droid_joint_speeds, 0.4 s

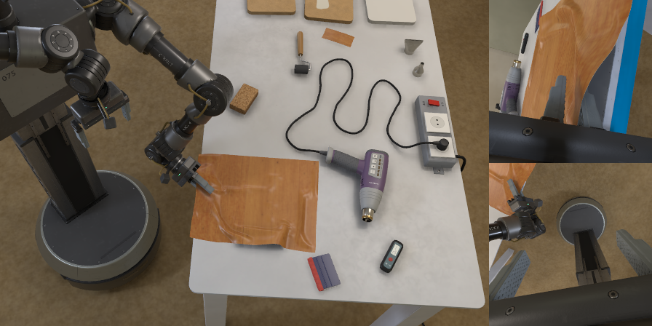R joints 153 -6 -119 104 -35 52 -150, 389 37 481, 0 0 -100, 0 -100 0, 110. L joints 68 19 -143 104 -30 -102 98, 499 259 22, 91 22 -36, -30 -27 -92, 13. Torso joints 918. Camera 1094 -223 1543, -34 37 -87, 68 74 5

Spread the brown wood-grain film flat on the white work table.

[-0.01, -0.01, -0.02, -0.03, 0.00, 0.02, -0.02, 0.00, -0.20, 0.19, 0.36, 0.27, -0.34, -0.24, 0.02, 0.82, -0.002]
